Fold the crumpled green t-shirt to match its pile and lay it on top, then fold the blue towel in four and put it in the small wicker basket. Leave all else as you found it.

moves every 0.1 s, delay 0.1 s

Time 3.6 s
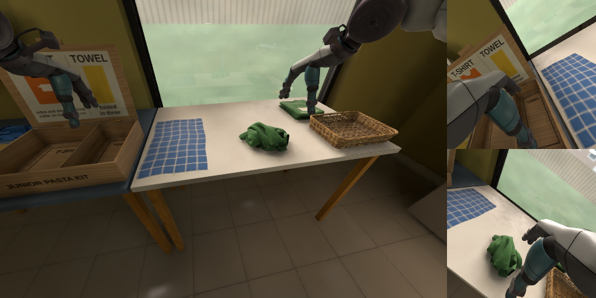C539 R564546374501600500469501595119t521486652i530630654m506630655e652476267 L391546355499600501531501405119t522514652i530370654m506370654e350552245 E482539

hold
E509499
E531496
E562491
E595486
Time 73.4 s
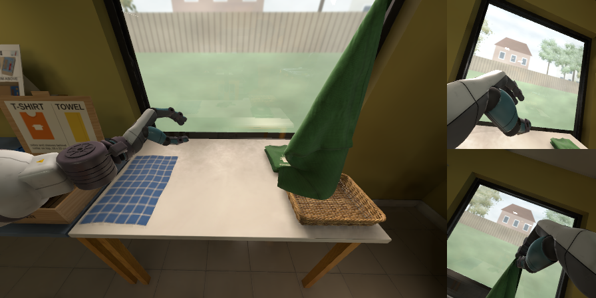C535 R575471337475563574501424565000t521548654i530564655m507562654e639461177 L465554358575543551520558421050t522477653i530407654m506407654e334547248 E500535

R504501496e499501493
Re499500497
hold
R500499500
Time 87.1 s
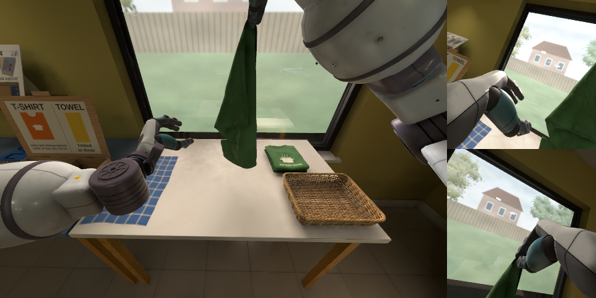C535 R522481388497566575525428565000t521548654i530564655m507561654e610531313 L466557357554537576562543435055t521480653i530404654m506404654e344555267 E500535

hold
hold
hold
hold
hold
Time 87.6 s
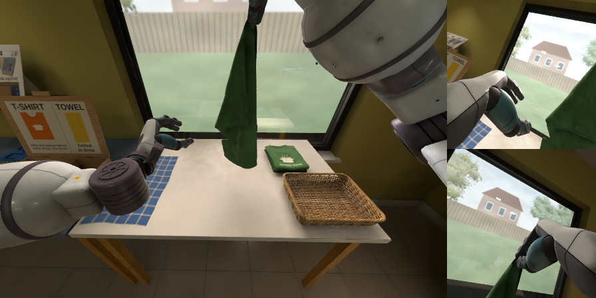C535 R522481388497566575525428565000t521548654i530564655m507561654e610531313 L466557357554537576562543435055t521480653i530404654m506404654e344555267 E500535

hold
hold
hold
hold
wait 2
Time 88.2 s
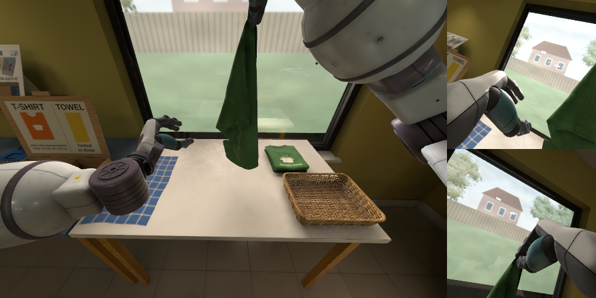C535 R522481388497566575525428565000t521548654i530564655m507561654e610531313 L466557357554537576562543435055t521480653i530404654m506404654e344555267 E500535

hold
hold
hold
hold
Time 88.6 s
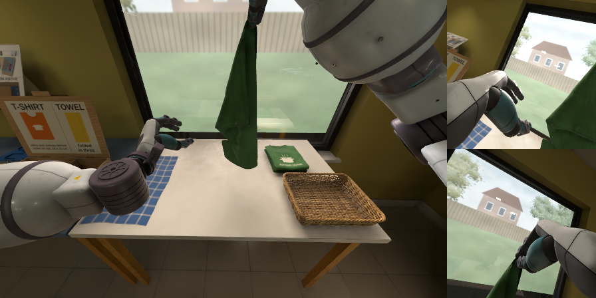C535 R522481388497566575525428565000t521548654i530564655m507561654e610531313 L466557357554537576562543435055t521480653i530404654m506404654e344555267 E500535

hold
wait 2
R495501503499502500500 L500501503
R491503507499503500500 L501502506499498499500
R485506513499504501500 L502503510499497498500
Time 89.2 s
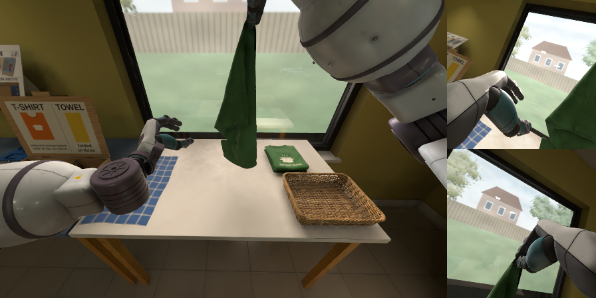C535 R521481388499567574526428565000t521548654i530564655m507561654e609531314 L465557358554537576562543435055t521480653i530404654m506404654e344555267 E500535

R481508517499506501500 L503503513499497498500
R480508518498507500500e475493511 L503503515500497498500
R480507517498506500500e475493510 L502503514500496498500
R480507517498506501500e473494510 L502502513499496498500
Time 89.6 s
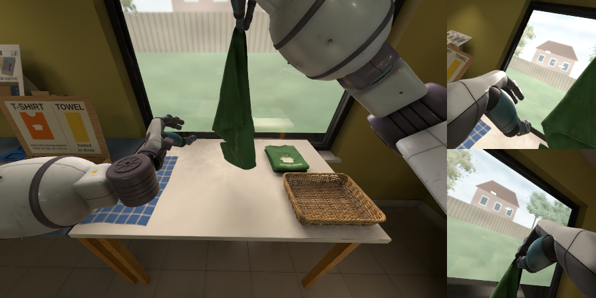C535 R513484396505569572532430564000t521548654i530564655m507561654e597529319 L467558364551536578567540438055t521480653i530404654m506404654e349557274 E500535

R481507517499506501500 L503502514499496498500
R481507517499506500500 L503502514500496498500
R480508518498506500500 L503503514500496498500
R480507518498506501500 L503503514499496498500e509502513
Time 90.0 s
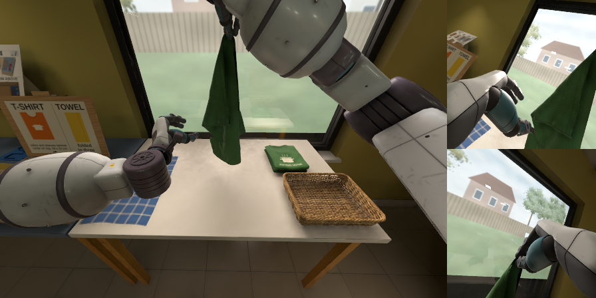C535 R504488404511571570539432563000t521548654i530564655m507561654e584527323 L468559370547535581572538442055t521480653i530404654m506404654e353560279 E500535

R480507517499506501500 L503504514499496498500e509501513
R480507516499506500500 L503503513499496499500
R480506517499506500500 L503502513499496499500
R480507517499506501500e469492504 L503502514499497498500
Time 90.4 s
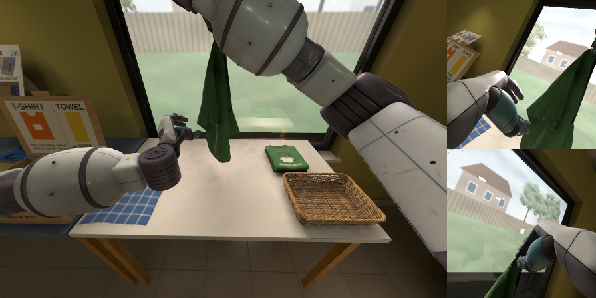C535 R497490410516573567544434561000t521548654i530564655m507561654e574525325 L469560375544535583576535445055t521480653i530404654m506404654e356560284 E500535

R481508517499506501500 L503503514500497498500
R485505513499505500500 L502502510500497498500
R490504509499504500500 L501502507
R495501504 L501500504500499499500
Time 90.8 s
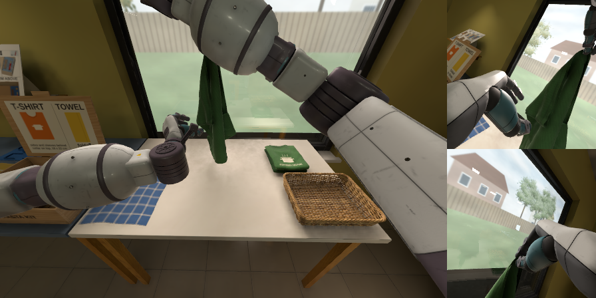C535 R490494417521574564550436558000t521548654i530564655m507561654e560523326 L470562381542535584579532448055t521480653i530404654m506404654e361563288 E500535

L501500501500499500500
hold
hold
hold
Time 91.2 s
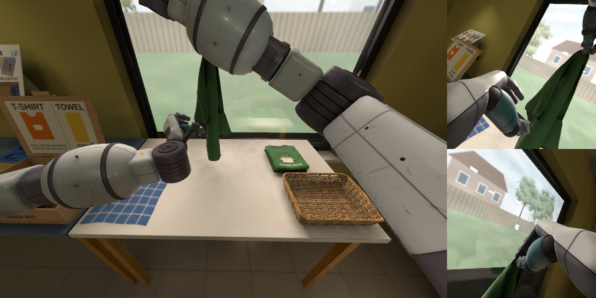C535 R489494417521574564550436558000t521548654i530564655m507561654e559523327 L470562381541535585579532448055t521480653i530404654m506404654e362563289 E500535

hold
hold
R500500500
hold
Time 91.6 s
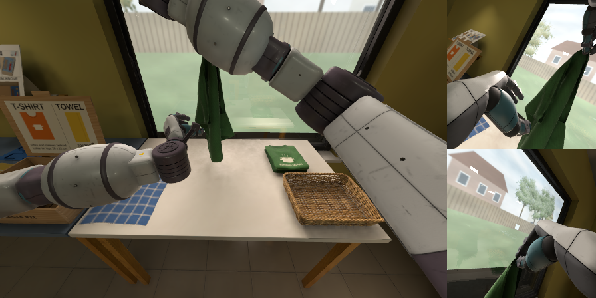C535 R489494417521574564550436558000t521548654i530564655m507561654e560523327 L470562381541535585579532448055t521480653i530404654m506404654e362563289 E500535

hold
hold
hold
hold
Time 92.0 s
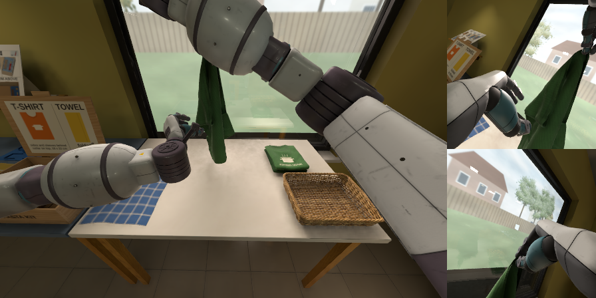C535 R489494417521574564550436558000t521548654i530564655m507561654e559523327 L470562381541535585579532448055t521480653i530404654m506404654e362563289 E500535

hold
hold
hold
hold
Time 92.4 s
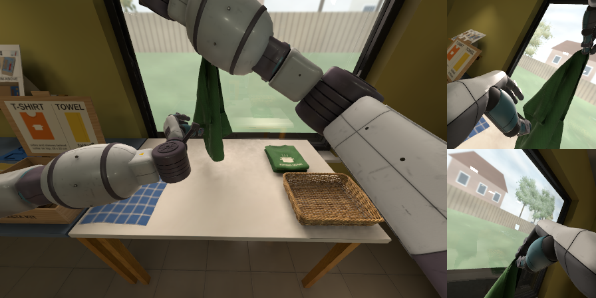C535 R489494417521574564550436558000t521548654i530564655m507561654e559523327 L470562381541535585579532448055t521480653i530404654m506404654e362563289 E500535

hold
hold
hold
hold
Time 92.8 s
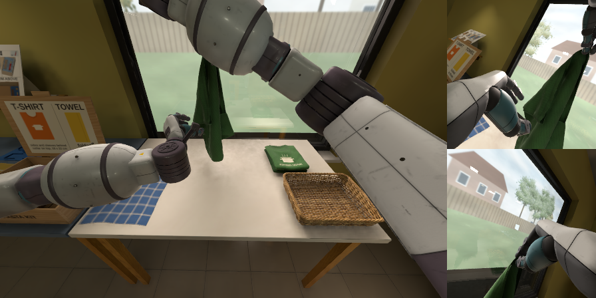C535 R489494417521574564550436558000t521548654i530564655m507561654e559523327 L470562381541535585579532448055t521480653i530404654m506404654e362563289 E500535

hold
hold
hold
hold
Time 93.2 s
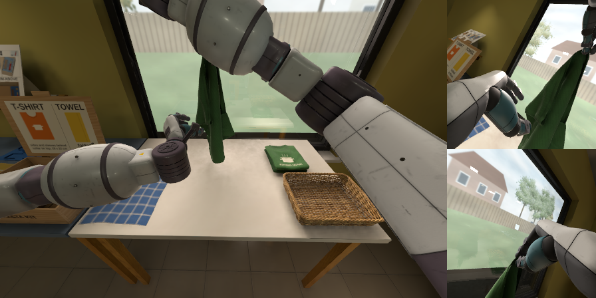C535 R489494417521574564550436558000t521548654i530564655m507561654e559523327 L470562381541535585579532448055t521480653i530404654m506404654e362563289 E500535

hold
hold
hold
hold
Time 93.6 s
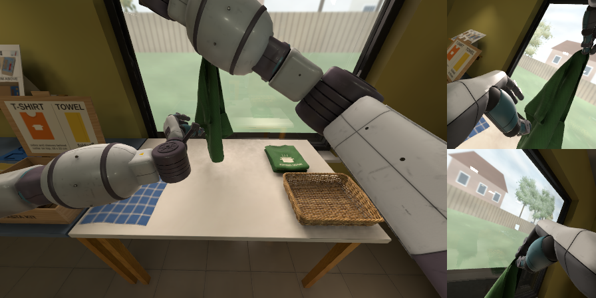C535 R489494417521574564550436558000t521548654i530564655m507561654e559523327 L470562381541535585579532448055t521480653i530404654m506404654e362563289 E500535

hold
hold
hold
hold
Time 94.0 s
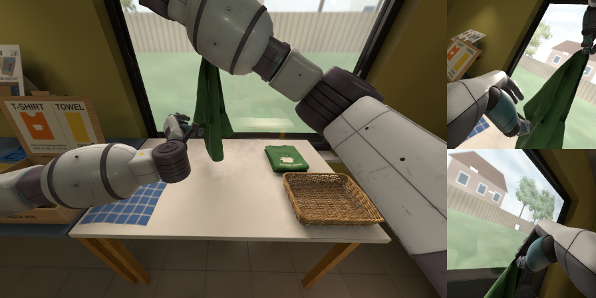C535 R489494417521574564550436558000t521548654i530564655m507561654e559523327 L470562381541535585579532448055t521480653i530404654m506404654e362563289 E500535

hold
hold
hold
hold
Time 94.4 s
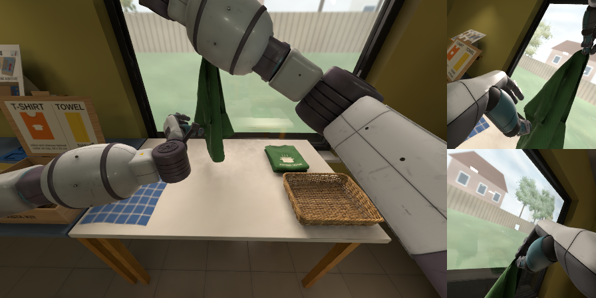C535 R489494417521574564550436558000t521548654i530564655m507561654e559523327 L470562381541535585579532448055t521480653i530404654m506404654e362563289 E500535

hold
hold
hold
hold
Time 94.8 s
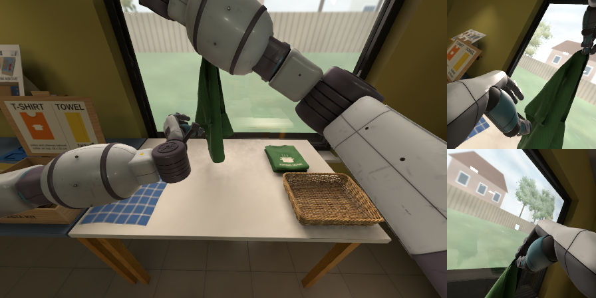C535 R489494417521574564550436558000t521548654i530564655m507561654e559523327 L470562381541535585579532448055t521480653i530404654m506404654e362563289 E500535

hold
hold
hold
hold
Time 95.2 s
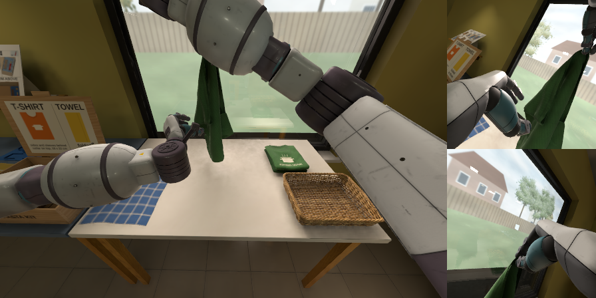C535 R489494417521574564550436558000t521548654i530564655m507561654e559523327 L470562381541535585579532448055t521480653i530404654m506404654e362563289 E500535

hold
hold
hold
hold
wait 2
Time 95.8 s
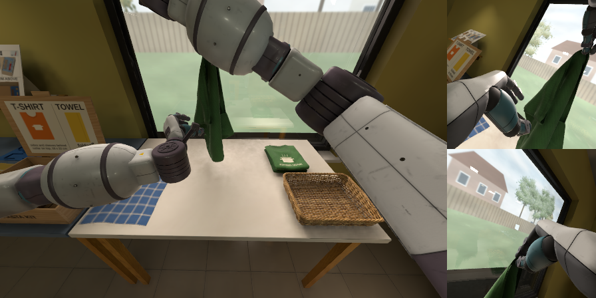C535 R489494417521574564550436558000t521548654i530564655m507561654e559523327 L470562381541535585579532448055t521480653i530404654m506404654e362563289 E500535

hold
hold
hold
hold
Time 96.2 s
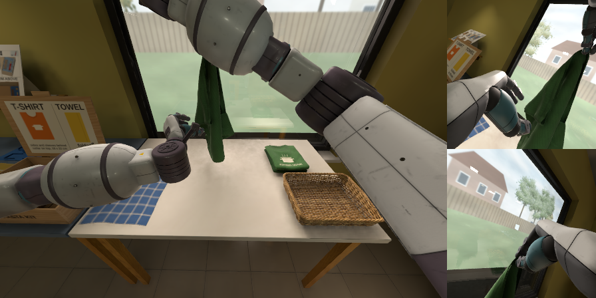C535 R489494417521574564550436558000t521548654i530564655m507561654e559523327 L470562381541535585579532448055t521480653i530404654m506404654e362563289 E500535

hold
hold
hold
hold
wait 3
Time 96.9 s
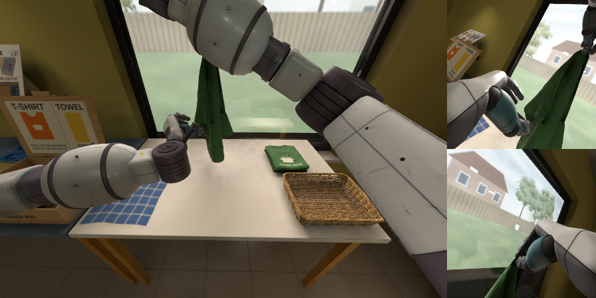C535 R489494417521574564550436558000t521548654i530564655m507561654e559523327 L470562381541535585579532448055t521480653i530404654m506404654e362563289 E500535

hold
hold
hold
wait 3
L504501503500499498500t500496500i500502501m500503500
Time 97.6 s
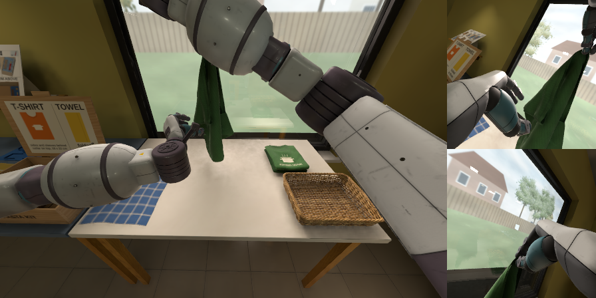C535 R489494417521574564550436558000t521548654i530564655m507561654e559523327 L470562381541535585579532448055t521480653i530404654m506404654e362563289 E500535

L508503507501497497500t500494500i500506501m500505500e513504512
L514506512501495495500i500509500m500505500e522508519
L518507515501493494500t500495500i500506500m500505500
L520507516501492494500t500496500i500505500m500505500e534523522
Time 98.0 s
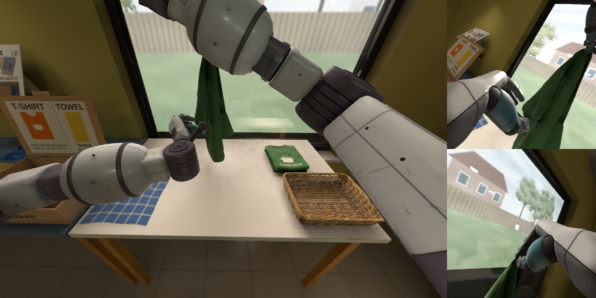C535 R489494417521574564550436558000t521548654i530564655m507561654e560523327 L474563385538531587584528453044t522474653i530411655m506409654e367565293 E500535

L519507515501493494500t500498500i500502500m500501500e535531517
L515506512501494494500t500491498i500508498m500503499e529529512
L510504509502495496500t500499500i500501500m500502500e522521508
L505502504t500495499i500503499e512511504
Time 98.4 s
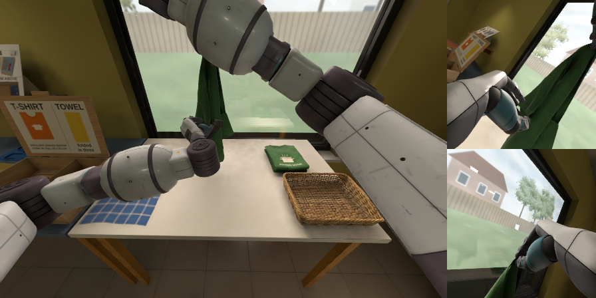C535 R489494417521574564550436558000t521548654i530564655m507561654e559523327 L481565392532527591590521463032t522467652i530417654m506413654e383578301 E500535

L502501501t500503501i500496501
hold
hold
Li500499500
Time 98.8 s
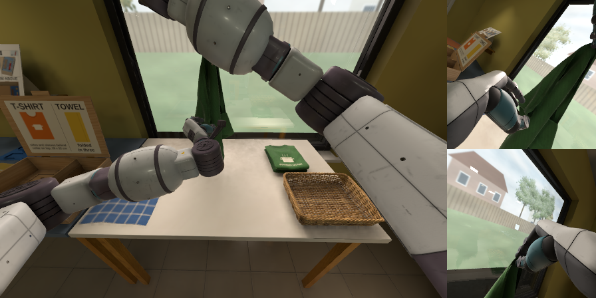C535 R489493417521574564550436558000t521548654i530564655m507561654e559523327 L482566392531526591591521463036t522470653i530414655m506414654e384579302 E500535

hold
hold
L500499500
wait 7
L500500503e502504499
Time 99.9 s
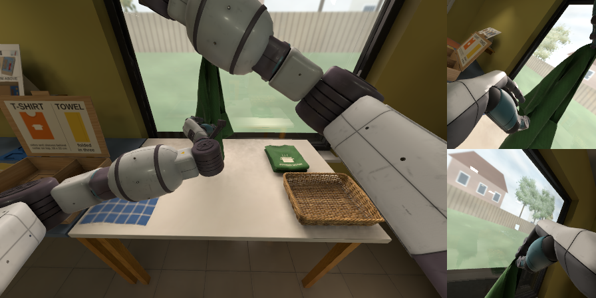C535 R489494417521574564550436558000t521548654i530564655m507561654e559523327 L482565392531526591591521463036t522470653i530414655m506414654e384578302 E500535

L500501507e504509498
L499502511e505513497
L498502514e504510498
L497501516500500499500e503503501
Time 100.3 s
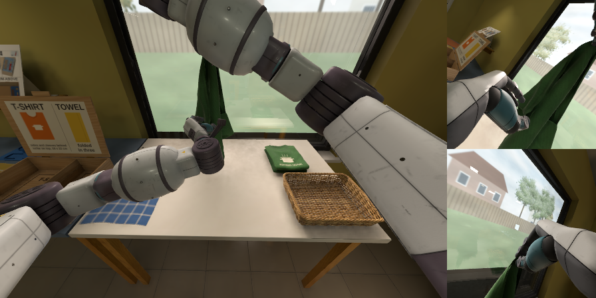C535 R489494417521574564550436558000t521548654i530564655m507561654e559523327 L481566396531526591591521463036t522470653i530414655m506414654e385582301 E500535

L498501516
L498502515500500500500
L498501514
L499501511
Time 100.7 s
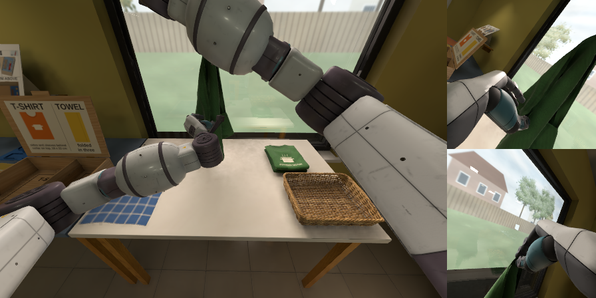C535 R489494417521574564550436558000t521548654i530564655m507561654e559523327 L480566403531526591591520463036t522470653i530414655m506414654e386583302 E500535

L500501508
L500501505
hold
hold
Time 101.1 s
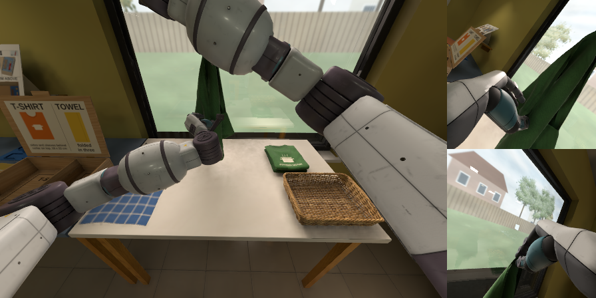C535 R489494417521574564550436558000t521548654i530564655m507561654e559523327 L480567406531526591591520463036t522470653i530414655m506414654e387583302 E500535

hold
hold
hold
hold
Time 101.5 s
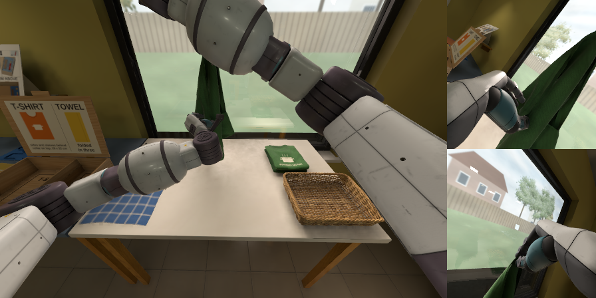C535 R489494417521574564550436558000t521548654i530564655m507561654e559523327 L480567406531526591591520463036t522470653i530414655m506414654e387583302 E500535

hold
hold
hold
hold
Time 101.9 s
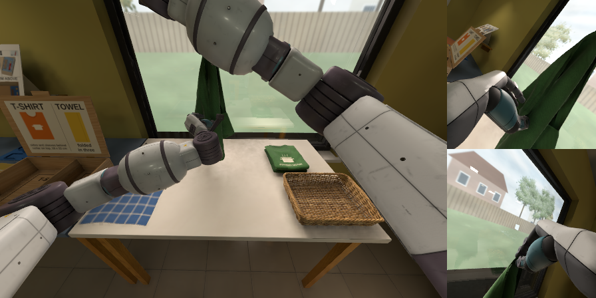C535 R489494417521574564550436558000t521548654i530564655m507561654e559523327 L480567406531526591591520463036t522470653i530414655m506414654e387583302 E500535

hold
hold
hold
hold
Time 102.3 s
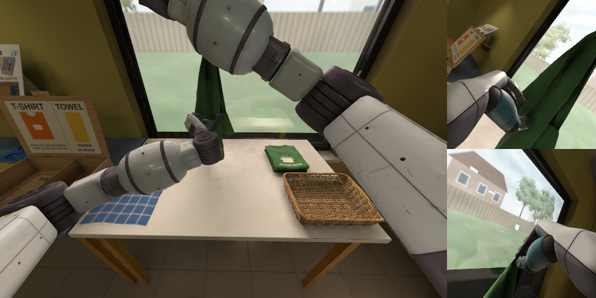C535 R489494417521574564550436558000t521548654i530564655m507561654e559523327 L480567406531526591591520463036t522470653i530414655m506414654e387583302 E500535

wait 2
Lt500498500i500501500m500501500
Lt500494500i500504500m500504500
Li500505500m500505500
Lt500495500i500505500m500505500
Lt500495500i500505500m500505500
